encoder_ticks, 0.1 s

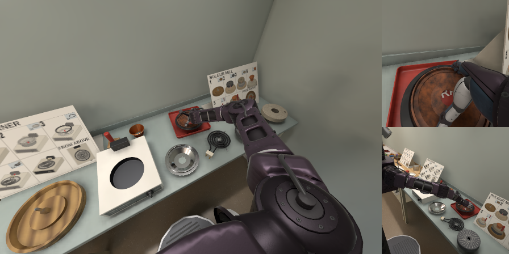R joints 73 41 -114 64 26 -33 137, 651 -301 45, 40 29 -87, 64 -77 3, 81, tips -1 -27 89, 18 110 89, 3 110 91, -11 109 88, -25 104 72. Torso joints 719. Base. Head -29 49. Camera 121 -41 637, 58 -31 -75, -48 -88 0
2880,2516,755,2778,2346,1671,3606,81,-1,-27,89,18,110,89,3,110,91,-11,109,88,-25,104,72,719,0,0,2048,1722,2603

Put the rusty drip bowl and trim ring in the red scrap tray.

2859,2508,765,2758,2320,1682,3626,81,12,-49,64,18,110,89,3,110,91,-13,131,63,-26,105,69,719,0,0,2048,1723,2603
